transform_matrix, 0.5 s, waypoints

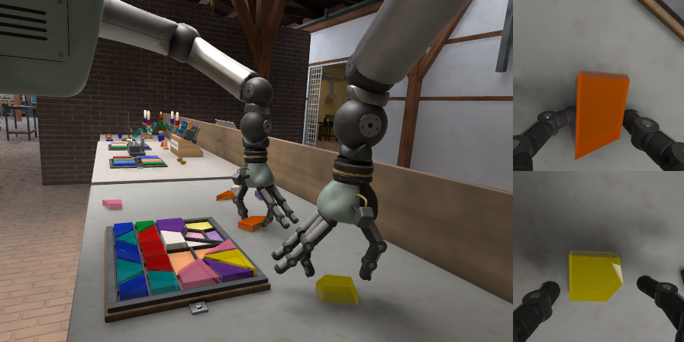R 457 -232 48, -4 2 -100, -87 49 4, 74, tips 0 -47 145, 23 98 133, 0 45 147, -23 97 134. L 508 96 20, 2 -5 -100, -40 91 -5, 40, tips 0 31 145, 23 -101 131, 0 -27 146, -23 -101 131. Base. Camera 69 -568 298, 54 82 -19, 84 -54 5
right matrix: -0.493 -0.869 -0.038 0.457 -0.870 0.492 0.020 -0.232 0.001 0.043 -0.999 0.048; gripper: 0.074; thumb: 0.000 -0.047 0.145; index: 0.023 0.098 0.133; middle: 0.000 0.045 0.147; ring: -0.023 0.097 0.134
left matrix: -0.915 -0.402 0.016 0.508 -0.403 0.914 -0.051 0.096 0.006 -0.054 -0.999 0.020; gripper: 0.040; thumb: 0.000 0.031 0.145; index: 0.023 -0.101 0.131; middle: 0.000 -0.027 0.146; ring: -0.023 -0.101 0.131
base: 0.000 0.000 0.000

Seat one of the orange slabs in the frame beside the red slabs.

right gripper: 0.075; index: 0.023 0.102 0.130; ring: -0.023 0.101 0.130
left matrix: -0.915 -0.403 0.017 0.508 -0.403 0.914 -0.051 0.097 0.006 -0.054 -0.999 0.042; gripper: 0.024; thumb: 0.000 0.019 0.142; index: 0.023 -0.091 0.139; middle: 0.000 -0.009 0.141; ring: -0.023 -0.090 0.139
